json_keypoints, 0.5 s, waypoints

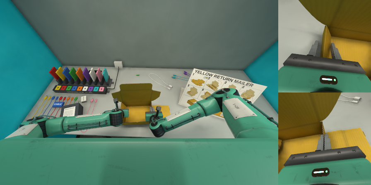R 453 -94 49, 84 3 -54, 3 -100 -1, 2. L 448 126 35, 60 0 -80, 1 -100 1, 41. Base. Head 0 55. Camera 126 0 733, 57 0 -82, 0 -100 0
{"right": {"points": [352.0, -97.9, 113.6, 452.6, -83.1, 49.0, 453.4, -105.1, 48.9]}, "left": {"points": [375.9, 125.8, 130.7, 448.0, 95.6, 34.8, 447.3, 156.3, 34.4]}, "base": [0.0, 0.0, 0.000], "head": [0.001, 0.962]}

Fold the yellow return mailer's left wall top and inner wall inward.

{"right": {"points": [353.3, -98.5, 109.5, 454.0, -86.2, 44.7, 454.5, -106.2, 44.7]}, "left": {"points": [376.8, 131.4, 122.1, 448.6, 118.2, 25.8, 448.2, 145.9, 25.7]}, "base": [-0.1, 0.0, 0.000]}
